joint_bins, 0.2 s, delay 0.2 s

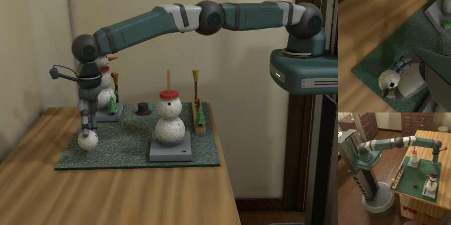R joints -22 78 27 76 108, 714 295 71, -4 60 -80, 6 -80 -60, 46, tips 15 15 124, 21 77 125, 4 77 125. Torso joints 679. Base. Camera 467 1360 517, 2 -94 -34, -100 -1 -3

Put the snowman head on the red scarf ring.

128 129 126 129 128 84 128 128 128 128 128 128 128 128 128 144 128 128 128
